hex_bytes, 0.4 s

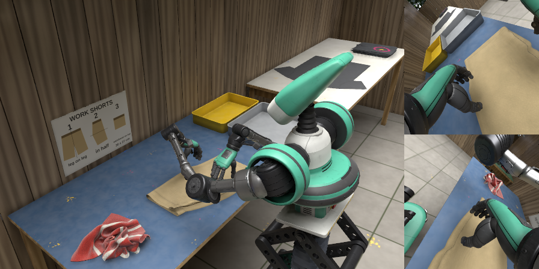R 80 938 1242, -1 100 0, -71 -1 -71, 67, tips 15 6 124, 21 88 126, 4 88 125, -12 89 122, -28 91 109. L -70 936 1391, 0 100 0, -70 0 -72, 68, tips 15 -6 125, 21 -88 126, 4 -88 125, -12 -89 122, -27 -87 110. Base. Camera 1035, -1 50 87, 100 3 0

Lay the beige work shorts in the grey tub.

8008008008008008004C18008008008008008008008008008008008008008008008008008008008008004C88008008008008008008008008008008008008008008009937B7803
